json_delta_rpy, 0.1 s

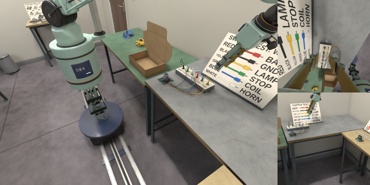R 709 666 208, -42 2 -91, 0 -100 -2, 50. Base. Camera 1082 -14 613, -68 31 -67, 47 88 -6

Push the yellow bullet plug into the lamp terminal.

{}
